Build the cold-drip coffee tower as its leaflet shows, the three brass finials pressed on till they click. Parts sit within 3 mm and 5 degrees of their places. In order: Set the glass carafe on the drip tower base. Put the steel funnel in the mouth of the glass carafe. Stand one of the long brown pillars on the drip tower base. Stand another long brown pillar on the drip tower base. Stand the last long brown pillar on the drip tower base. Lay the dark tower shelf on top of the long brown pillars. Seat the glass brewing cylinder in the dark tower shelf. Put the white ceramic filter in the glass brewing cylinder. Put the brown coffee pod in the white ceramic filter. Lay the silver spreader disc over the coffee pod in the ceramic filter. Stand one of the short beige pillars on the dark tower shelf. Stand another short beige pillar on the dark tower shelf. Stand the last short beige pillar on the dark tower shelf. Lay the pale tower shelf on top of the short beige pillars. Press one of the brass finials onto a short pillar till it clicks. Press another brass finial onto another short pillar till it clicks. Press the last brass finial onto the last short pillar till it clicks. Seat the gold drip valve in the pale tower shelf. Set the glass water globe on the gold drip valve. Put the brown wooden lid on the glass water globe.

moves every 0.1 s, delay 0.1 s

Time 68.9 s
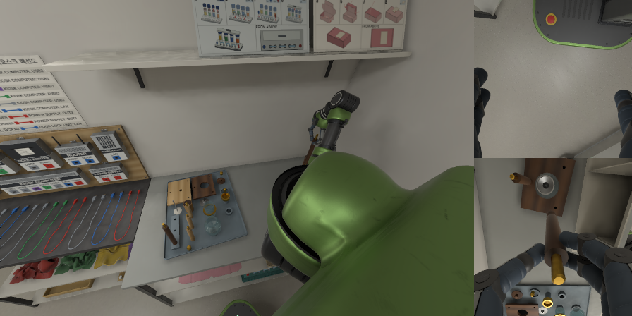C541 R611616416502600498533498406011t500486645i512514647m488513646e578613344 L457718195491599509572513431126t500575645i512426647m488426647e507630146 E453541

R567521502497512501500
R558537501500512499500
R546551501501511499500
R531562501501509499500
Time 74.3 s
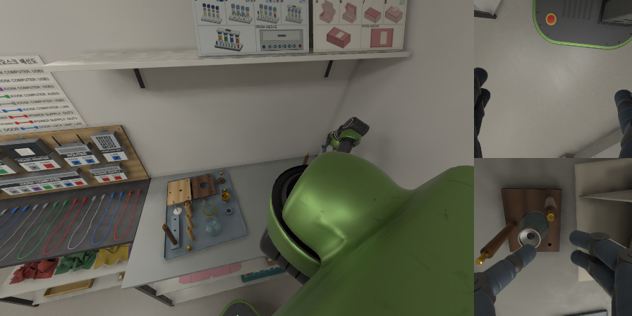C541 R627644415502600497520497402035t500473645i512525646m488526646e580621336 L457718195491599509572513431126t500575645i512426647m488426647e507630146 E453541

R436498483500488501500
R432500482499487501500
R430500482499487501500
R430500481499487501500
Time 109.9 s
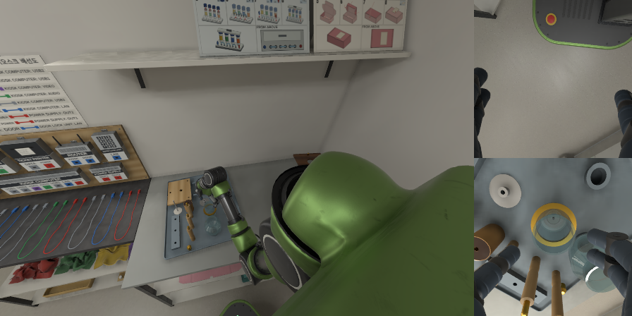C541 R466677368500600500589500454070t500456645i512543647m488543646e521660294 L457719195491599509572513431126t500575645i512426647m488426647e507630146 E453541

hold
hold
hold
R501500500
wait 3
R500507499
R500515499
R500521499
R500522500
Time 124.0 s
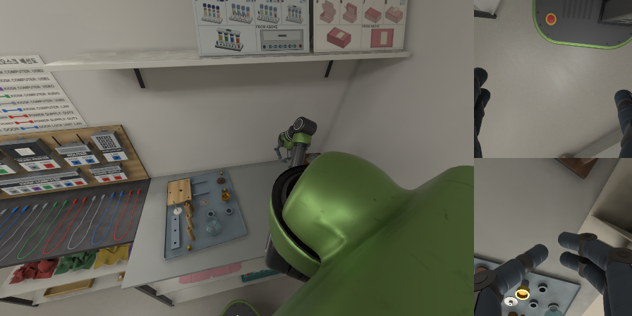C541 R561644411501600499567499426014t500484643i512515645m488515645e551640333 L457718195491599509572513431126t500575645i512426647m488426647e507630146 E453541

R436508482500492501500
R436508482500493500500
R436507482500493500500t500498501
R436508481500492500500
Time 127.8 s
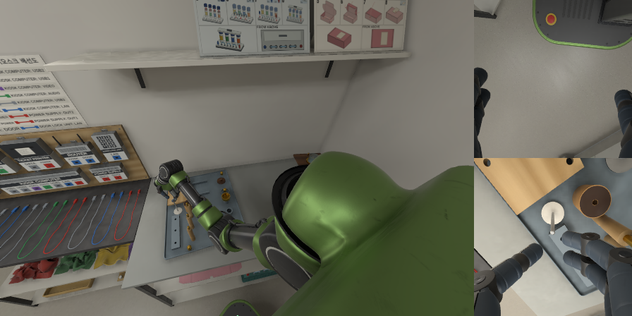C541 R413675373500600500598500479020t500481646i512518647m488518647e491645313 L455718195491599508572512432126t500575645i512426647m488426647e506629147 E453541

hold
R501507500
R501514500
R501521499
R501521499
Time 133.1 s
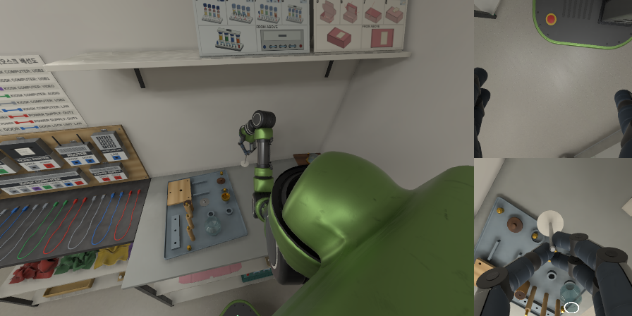C541 R523629414500599513579508440000t500493645i512508647m488504645e536638338 L457718195491599509572513431126t500575645i512426647m488426647e507630146 E453541

R563486510504507499500
R564486510503507498500
R564486508502507498500
R564486507502507498500
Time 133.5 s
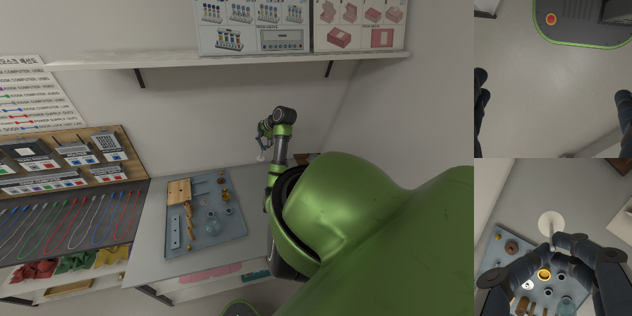C541 R545625419502598518574510434000t500493645i512508647m488504645e547634340 L457718195491599509572513431126t500575645i512426647m488426647e507630146 E453541

R564486506501507498500
R564486506501507498500
R564486505499507498500
R565486505498507499500
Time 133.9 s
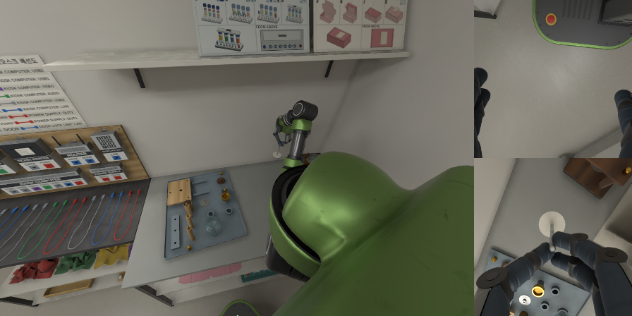C541 R568620421506598518568509428000t500493645i512508647m488504645e558628343 L457718195491599509572513431126t500575645i512426647m488426647e507630146 E453541

R565486505496507500500
R565486505495507501500
R564486506493507502500
R563486506490506503500
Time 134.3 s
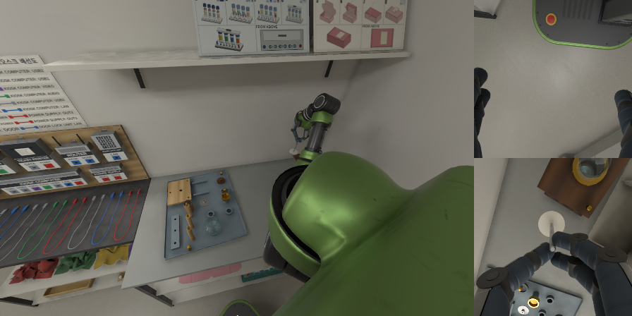C541 R591616423506599512562506422000t500493645i512508647m488504645e570617346 L457718195491599509572513431126t500575645i512426647m488426647e507630146 E453541

R558489505490506504500
R551493504490505504500
R540505503494505502500
R530517502497504500500
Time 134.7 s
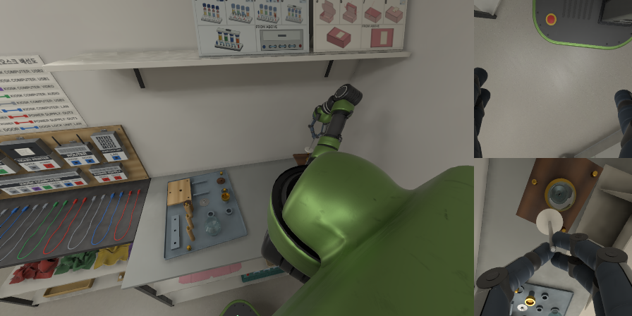C541 R611613425501600499556499417000t500493645i512508647m488504645e581600349 L457718195491599509572513431126t500575645i512426647m488426647e507630146 E453541

R518525501
R509524500
R502516500
hold
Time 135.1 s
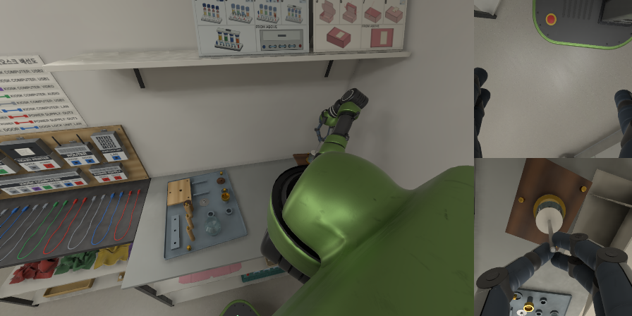C541 R618621425501600497554497416000t500493645i512508647m488504645e582602347 L457718195491599509572513431126t500575645i512426647m488426647e507630146 E453541

hold
hold
hold
hold
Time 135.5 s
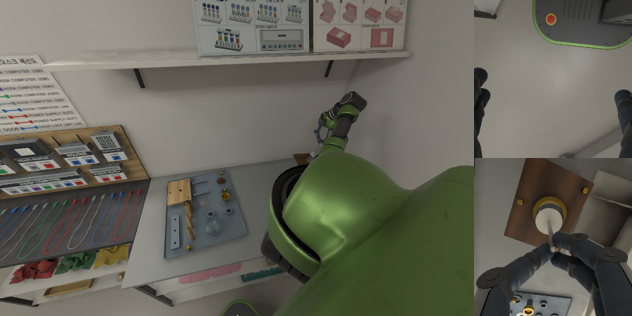C541 R618622425502600498554497416000t500493645i512508647m488504645e582602347 L457718194491599509572513431126t500575645i512426647m488426647e507630146 E453541

R498499499
R497499499
hold
hold
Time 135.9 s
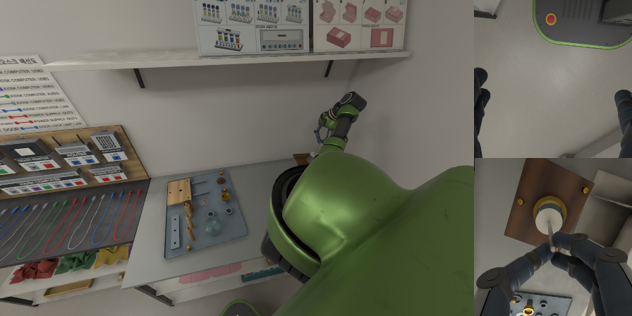C541 R618622425502600498554497416000t500493645i512508647m488504645e582602347 L457718194491599509572513431126t500575645i512426647m488426647e507630146 E453541

hold
R499499499
R498501499500500497500
R497503500500500493500
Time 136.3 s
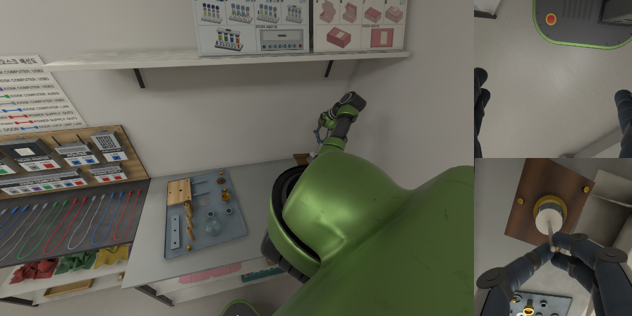C541 R618622425502600498554497416000t500493645i512508647m488504645e581603347 L457718194491599509572513431126t500575645i512426647m488426647e507630146 E453541

R497504500500500493500
R498503499
R499503499
R499503499
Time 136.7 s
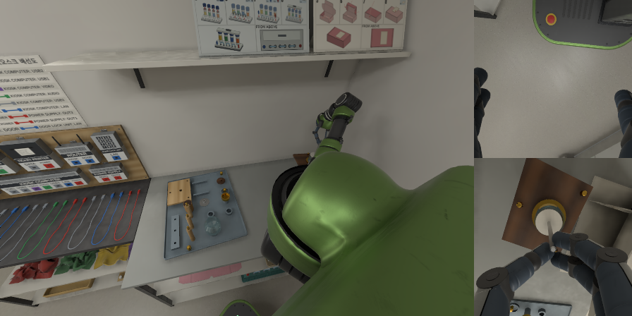C541 R617624425508600498554493416000t500493645i512508647m488504645e579606347 L457718195491599509572513431126t500575645i512426647m488426647e507630146 E453541

R499503499
R499503499
R499504499
R499504499
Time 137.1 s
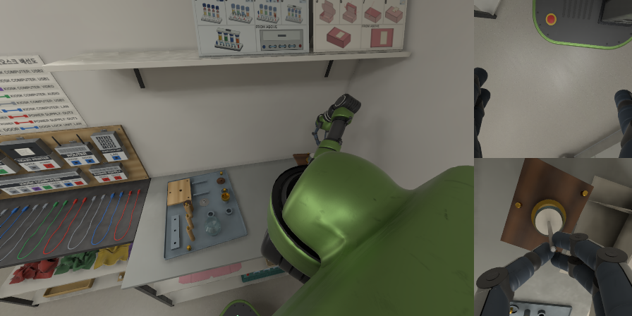C541 R617625425508600498554493416000t500493645i512508647m488504645e579606347 L457718195491599509572513431126t500575645i512426647m488426647e507630146 E453541

R500506499
R500506499
R500506499
R499506499
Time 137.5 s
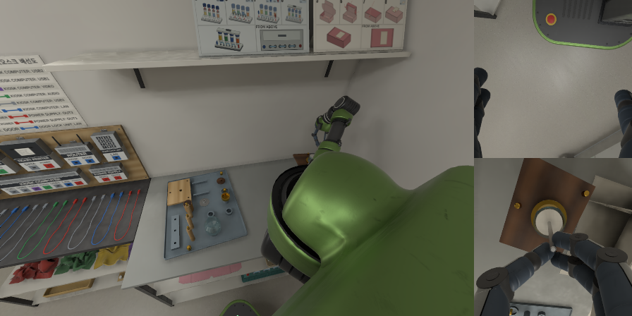C541 R617627425508600498553493416000t500493645i512508647m488504645e579608347 L457718194491599509572513431126t500575645i512426647m488426647e507630146 E453541

R499506499
R499506499
R499506499
R499506499
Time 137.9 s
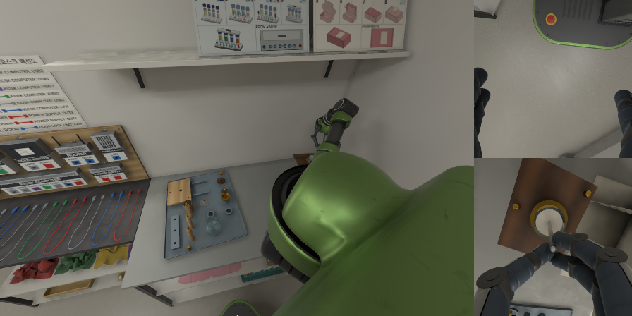C541 R617630425508600498553493416000t500493645i512508647m488504645e578609346 L457718195491599509572513431126t500575645i512426647m488426647e507630146 E453541

R499506499
R499506499
R499506499
R499506499
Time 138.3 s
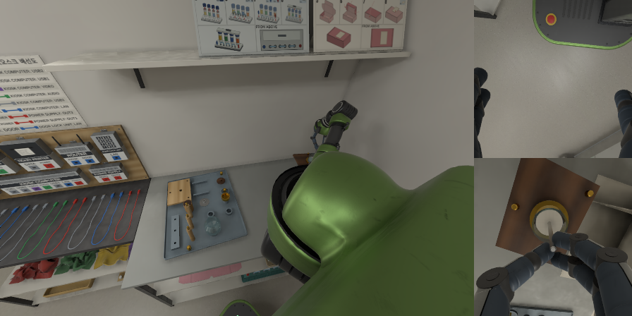C541 R617632425508600498554493416000t500493645i512508647m488504645e578610346 L457718195491599509572513431126t500575645i512426647m488426647e507630146 E453541

R499506499
R499506499
R500506499
R500506499
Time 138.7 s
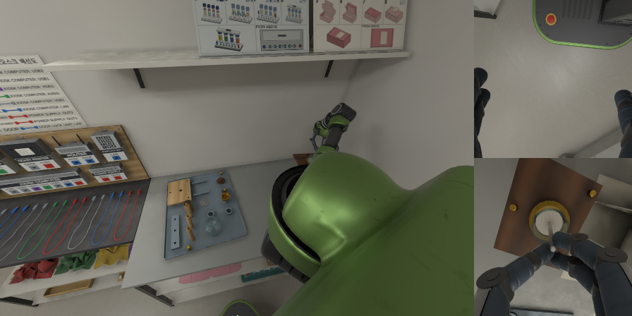C541 R617635425508600498554493416000t500493645i512508647m488504645e578611345 L457718195491599509572513431126t500575645i512426647m488426647e507630146 E453541

R500506499
R499505499
R499505499
R499505499
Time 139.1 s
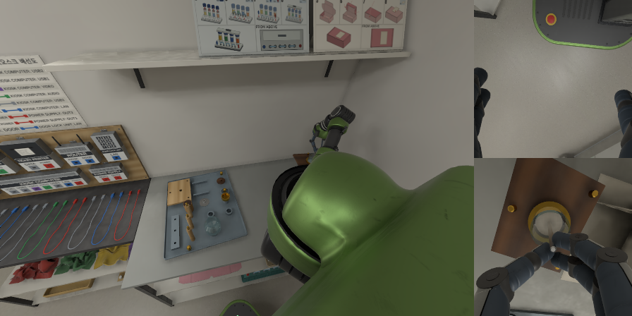C541 R617637425508600498553493416000t500493645i512508647m488504645e577612345 L457718195491599509572513431126t500575645i512426647m488426647e507630146 E453541

R499506499
R499506499
R499506499
R499506499
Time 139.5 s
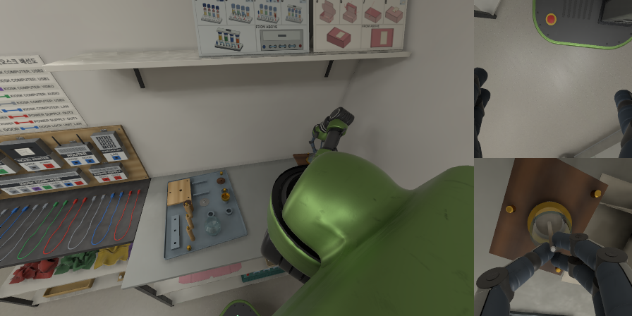C541 R617640425508600498553494416000t500493645i512508647m488504645e577613344 L457718195491599509572513431126t500575645i512426647m488426647e507630146 E453541

R499506499
R499506499
R500506499
R500506499
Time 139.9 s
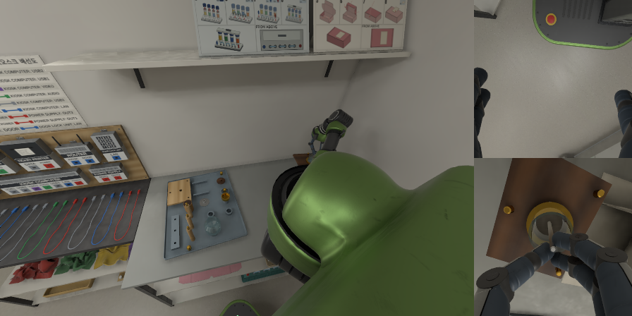C541 R617642425508600498554493416000t500493645i512508647m488504645e577614344 L457718195491599509572513431126t500575645i512426647m488426647e507630146 E453541

R500506499
R499506499
R499505499
R499503499
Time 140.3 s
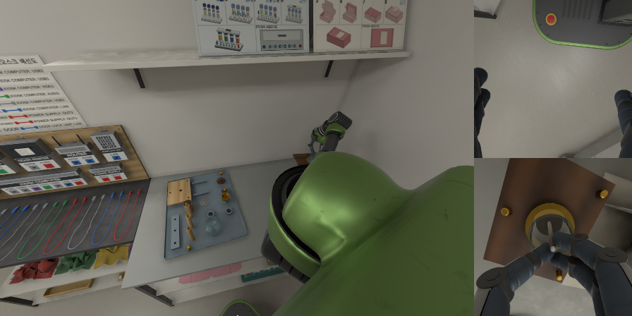C541 R617645425508600498553494416000t500493645i512508647m488504645e577615343 L457718195491599509572513431126t500575645i512426647m488426647e507630146 E453541

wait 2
Rt500502500i500496499
Rt500501500i500499500m500499500
Rt500499500i500501500m500502500
Rt500497500i500503500m500503500
Rt500496500i500504500m500505500
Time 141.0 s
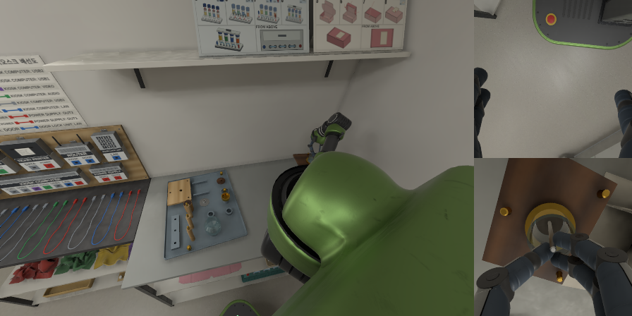C541 R617645426508600498554494416000t500492646i512509647m488505645e577615343 L457718195491599509572513431126t500575645i512426647m488426647e507630146 E453541

Rt500492500i500507500m500508501
Rt500491500i500507500m500510501
Rt500493500i500505499
hold
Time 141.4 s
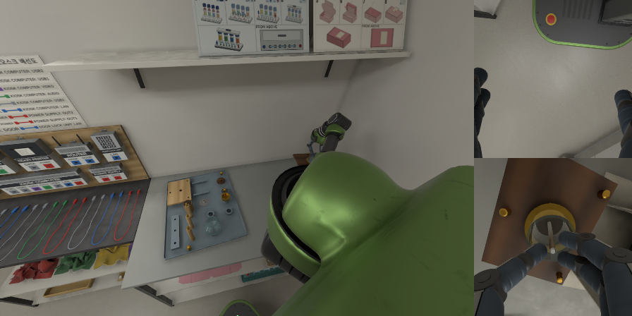C541 R617646425508600498553493416015t500483646i512516647m488514646e576615343 L457718194491599509572513431126t500575645i512426647m488426647e507630146 E453541

R499499499
R499495499
R499485499m500501500
R498474499
R494465498500499500500
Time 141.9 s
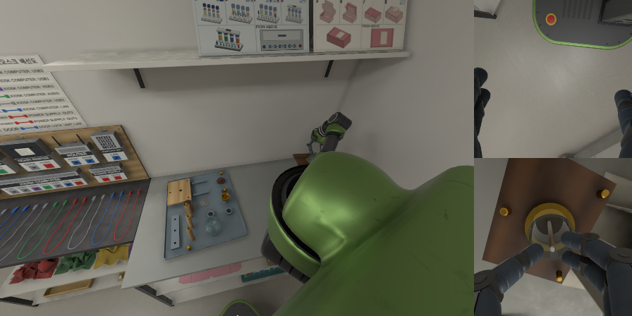C541 R617643425508600498554493416018t500481646i512517646m488516646e577614344 L457718195491599509572513431126t500575645i512426647m488426647e507630146 E453541

R486465496500498500500t500493500i500508500m500508500
R475474492500496500500t500485500i500516500m500516500
R464488489500495501500t500480500i500520500m500520500
R456500487500493501500
